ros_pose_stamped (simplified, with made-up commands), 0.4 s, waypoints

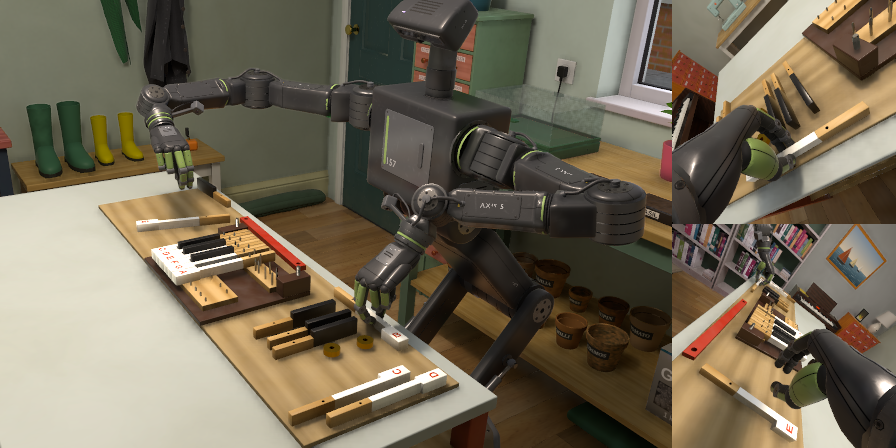R 495 -284 118, 1 30 -95, 11 95 30, 19, tips 15 30 124, 24 64 126, 7 63 125, -10 40 66, -22 39 60. L 379 296 33, 0 0 -100, -100 1 0, 7, tips 15 -35 124, 24 -57 125, 7 -58 125, -10 -41 58, -21 -40 52. Base. Camera 1068 1142 675, -53 -75 -40, -83 56 4
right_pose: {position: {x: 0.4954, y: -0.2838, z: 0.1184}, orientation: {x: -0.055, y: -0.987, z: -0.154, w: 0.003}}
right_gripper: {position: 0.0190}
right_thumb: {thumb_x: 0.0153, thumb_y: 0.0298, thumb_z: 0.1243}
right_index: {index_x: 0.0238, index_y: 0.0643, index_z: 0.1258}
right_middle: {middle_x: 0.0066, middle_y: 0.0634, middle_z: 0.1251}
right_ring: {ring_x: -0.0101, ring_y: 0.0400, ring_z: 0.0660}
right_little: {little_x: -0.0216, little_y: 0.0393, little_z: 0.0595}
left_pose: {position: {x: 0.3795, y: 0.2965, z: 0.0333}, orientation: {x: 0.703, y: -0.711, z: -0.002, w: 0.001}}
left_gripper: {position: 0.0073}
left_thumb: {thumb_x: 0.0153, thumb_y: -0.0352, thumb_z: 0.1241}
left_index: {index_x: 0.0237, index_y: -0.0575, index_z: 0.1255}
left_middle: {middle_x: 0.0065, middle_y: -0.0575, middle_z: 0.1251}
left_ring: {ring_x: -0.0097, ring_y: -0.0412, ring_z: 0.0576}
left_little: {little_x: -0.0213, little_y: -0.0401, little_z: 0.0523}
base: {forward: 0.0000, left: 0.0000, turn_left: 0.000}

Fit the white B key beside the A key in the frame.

right_pose: {position: {x: 0.4951, y: -0.2835, z: 0.1186}, orientation: {x: -0.055, y: -0.986, z: -0.154, w: 0.004}}
right_thumb: {thumb_x: 0.0152, thumb_y: 0.0303, thumb_z: 0.1243}
right_middle: {middle_x: 0.0066, middle_y: 0.0632, middle_z: 0.1253}
right_little: {little_x: -0.0209, little_y: 0.0388, little_z: 0.0596}
left_pose: {position: {x: 0.4026, y: 0.2600, z: 0.1052}, orientation: {x: 0.623, y: -0.782, z: 0.000, w: 0.001}}
left_gripper: {position: 0.0000}
left_thumb: {thumb_x: 0.0163, thumb_y: -0.0487, thumb_z: 0.1200}
left_index: {index_x: 0.0227, index_y: -0.0518, index_z: 0.1232}
left_middle: {middle_x: 0.0054, middle_y: -0.0511, middle_z: 0.1229}
left_ring: {ring_x: -0.0106, ring_y: -0.0428, ring_z: 0.0556}
left_little: {little_x: -0.0216, little_y: -0.0418, little_z: 0.0507}
base: {forward: 0.0001, left: 0.0000, turn_left: 0.000}
